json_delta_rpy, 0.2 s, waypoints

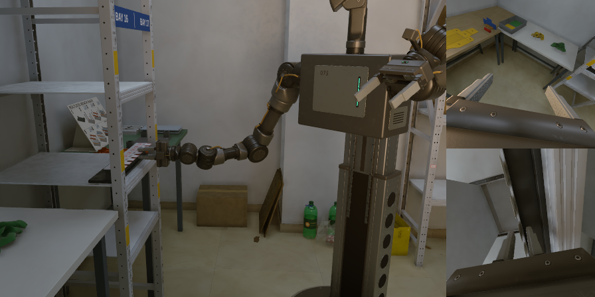R 538 -701 935, 71 -70 -1, -1 0 -100, 24. L 466 327 1264, 77 -28 -58, -34 -94 0, 110. Base. Camera 1327 806 1380, -62 -74 -25, -77 64 0

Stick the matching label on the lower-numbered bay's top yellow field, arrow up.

{"right": {"position": {"x": -0.5, "y": 0.6, "z": 0.7}, "grip": 0.00}, "left": {"position": {"x": -0.2, "y": 0.1, "z": -0.9}}, "base": {"forward": -0.1, "left": 0.0, "turn_left": 0.0}}
